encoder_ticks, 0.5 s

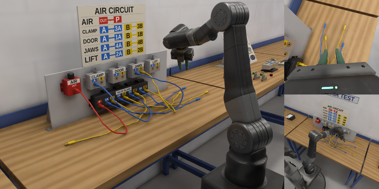R joints 8 26 76 -27 61 63, 592 -227 200, 24 -44 -87, -88 -47 -1, 26. Torso joints 353. Base. Camera -362 846 555, 73 -59 -34, -64 -77 -1
2143,2344,2916,1742,2745,2765,26,353,0,0,2048

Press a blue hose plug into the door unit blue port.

2200,2436,3024,1645,2645,3023,26,353,0,0,2048
